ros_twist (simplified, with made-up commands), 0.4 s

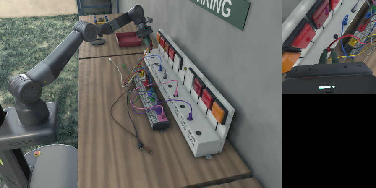R 771 310 950, 31 -41 -86, -79 -61 0, 13. Base. Camera 407 -982 1520, 19 79 -58, 97 -23 0

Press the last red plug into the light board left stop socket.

twist: {linear: {x: 0.025, y: 0.019, z: -0.094}, angular: {x: -0.11, y: -0.10, z: 0.06}}
gripper: {position: 0.000}
cmd_vel: {linear: {x: 0.000, y: 0.000}, angular: {z: 0.000}}
